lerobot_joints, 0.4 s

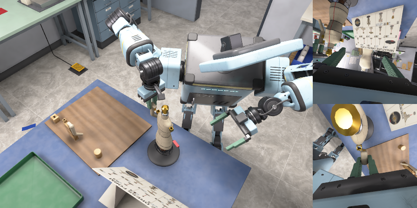R joints 39 136 16 130 142 -80 171, 306 -305 307, 0 0 -100, 73 -68 0, 19. L joints -7 147 55 126 79 -9 53, 449 -19 333, 40 -79 -47, 89 45 -1, 110. Torso joints 389. Base. Camera 960 -208 1092, -64 -8 -76, -11 99 0
{"right_j1.pos": 38.7, "right_j2.pos": 136.0, "right_j3.pos": 16.1, "right_j4.pos": 130.1, "right_j5.pos": 141.9, "right_j6.pos": -79.8, "right_j7.pos": 170.5, "right_grip.pos": 17, "left_j1.pos": -6.7, "left_j2.pos": 147.0, "left_j3.pos": 54.8, "left_j4.pos": 126.3, "left_j5.pos": 79.5, "left_j6.pos": -9.0, "left_j7.pos": 52.5, "left_grip.pos": 100, "t1.pos": 389.1, "forward.pos": 0.0, "left.pos": 0.0, "turn_left.pos": 0.0}

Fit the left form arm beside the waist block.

{"right_j1.pos": 38.0, "right_j2.pos": 137.3, "right_j3.pos": 17.5, "right_j4.pos": 130.9, "right_j5.pos": 142.8, "right_j6.pos": -78.8, "right_j7.pos": 171.6, "right_grip.pos": 0, "left_j1.pos": -6.7, "left_j2.pos": 146.9, "left_j3.pos": 54.7, "left_j4.pos": 126.3, "left_j5.pos": 79.5, "left_j6.pos": -8.9, "left_j7.pos": 52.5, "left_grip.pos": 100, "t1.pos": 389.1, "forward.pos": 0.0, "left.pos": 0.0, "turn_left.pos": 0.0}
